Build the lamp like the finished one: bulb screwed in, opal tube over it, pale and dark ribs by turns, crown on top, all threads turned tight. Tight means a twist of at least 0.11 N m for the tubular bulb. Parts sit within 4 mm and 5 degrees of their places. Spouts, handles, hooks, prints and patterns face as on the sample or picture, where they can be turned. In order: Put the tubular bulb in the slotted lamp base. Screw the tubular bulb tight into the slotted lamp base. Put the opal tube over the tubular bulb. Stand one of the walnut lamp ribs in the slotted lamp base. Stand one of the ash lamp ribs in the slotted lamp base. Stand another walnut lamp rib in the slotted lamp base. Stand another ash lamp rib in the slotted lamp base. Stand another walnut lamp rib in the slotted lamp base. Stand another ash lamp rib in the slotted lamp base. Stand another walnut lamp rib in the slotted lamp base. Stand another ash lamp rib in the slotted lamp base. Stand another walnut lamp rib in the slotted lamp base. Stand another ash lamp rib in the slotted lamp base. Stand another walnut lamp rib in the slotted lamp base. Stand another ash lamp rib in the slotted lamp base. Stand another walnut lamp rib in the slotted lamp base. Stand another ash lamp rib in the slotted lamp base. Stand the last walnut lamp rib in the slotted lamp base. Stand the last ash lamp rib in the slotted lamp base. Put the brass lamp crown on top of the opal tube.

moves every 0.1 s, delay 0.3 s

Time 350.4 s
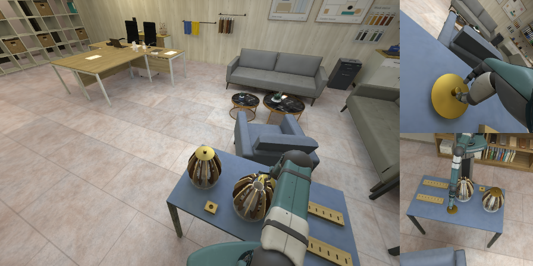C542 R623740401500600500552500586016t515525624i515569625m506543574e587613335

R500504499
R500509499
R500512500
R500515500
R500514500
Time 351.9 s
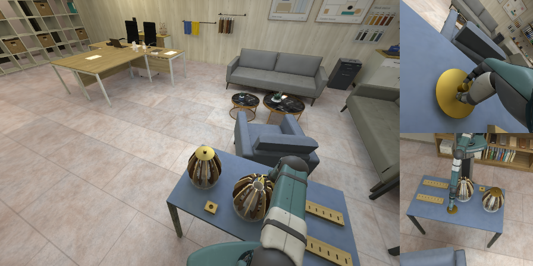C542 R623749401500600500552500586015t515526624i515568625m506543574e587621335

Rt500499500i500497500
Ri500496500
Rt500506499i501495499m500500499
Rt501514496i502489496m500500497
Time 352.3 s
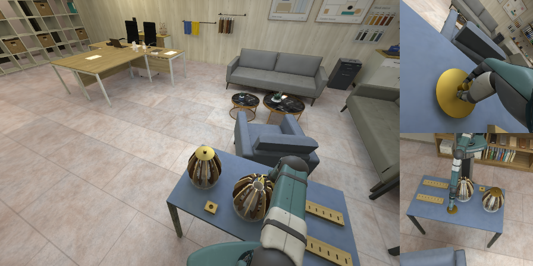C542 R623748401500600500552500586009t515530624i515565625m506543574e587621335

Rt502520494i503485494
R500498500t501518494m500500497
R500494500i502484495m500500497
R500487500m500500497
R500478500t502517495m500500497
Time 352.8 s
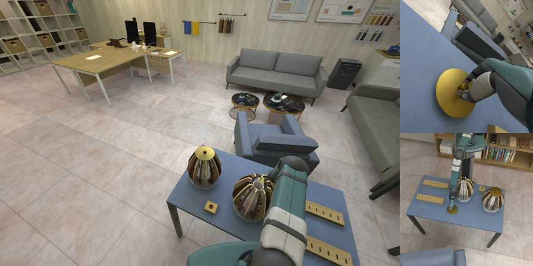C542 R623749401500600500552500586006t516532624i516562625m506543572e587621335

R500468500
R500459500m500500497
R500450500
R499442500m500500497
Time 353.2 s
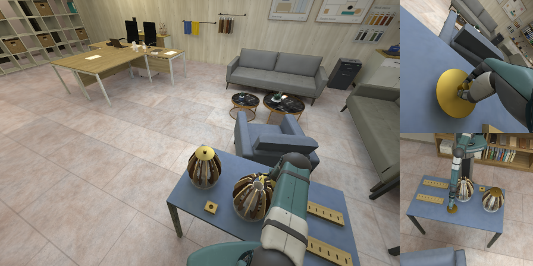C542 R623742401500600500552500586006t515532624i515563625m507543568e587616335

R497436497
R493433493
R487432487m500501498
R480431482500499500500
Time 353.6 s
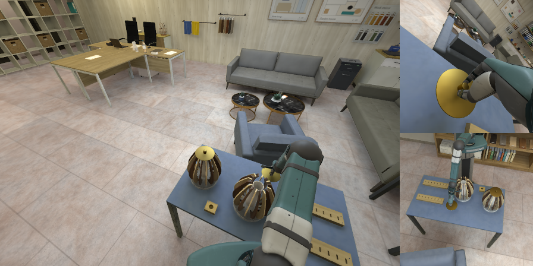C542 R623721401500600500552500586006t515532624i515563625m507544565e586598332

R473434475499498500500
R467439468499497500500
R461448462499497500500
R456456457499496501500
